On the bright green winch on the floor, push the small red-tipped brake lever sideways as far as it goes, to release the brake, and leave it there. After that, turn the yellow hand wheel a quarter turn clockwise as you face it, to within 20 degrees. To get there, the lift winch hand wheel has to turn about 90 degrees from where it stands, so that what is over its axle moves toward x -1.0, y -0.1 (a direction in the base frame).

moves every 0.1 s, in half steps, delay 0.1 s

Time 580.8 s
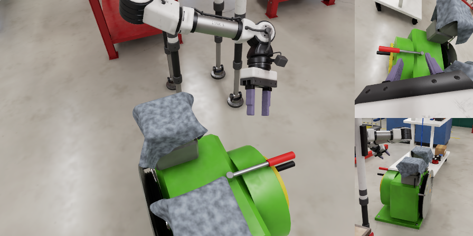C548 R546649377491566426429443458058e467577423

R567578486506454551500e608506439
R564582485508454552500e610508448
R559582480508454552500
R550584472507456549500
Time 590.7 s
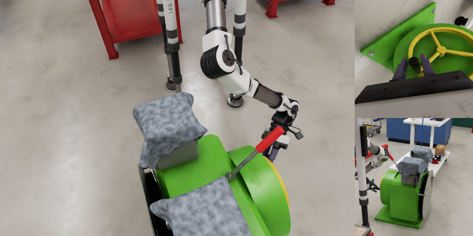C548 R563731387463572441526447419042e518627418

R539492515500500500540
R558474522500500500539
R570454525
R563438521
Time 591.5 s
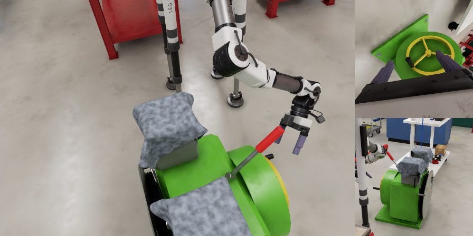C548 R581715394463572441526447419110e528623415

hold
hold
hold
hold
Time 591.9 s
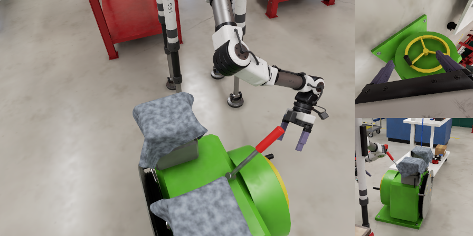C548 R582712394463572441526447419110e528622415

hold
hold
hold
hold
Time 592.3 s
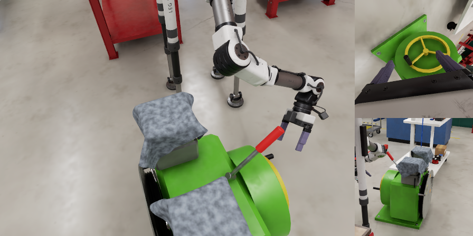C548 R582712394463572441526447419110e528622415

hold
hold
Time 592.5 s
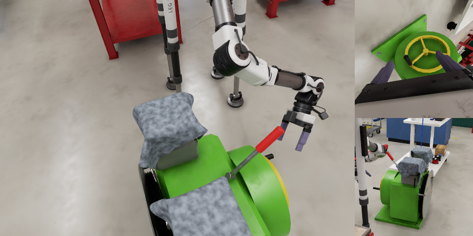C548 R582712394463572441526447419110e528622415

hold
hold
hold
hold
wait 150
done
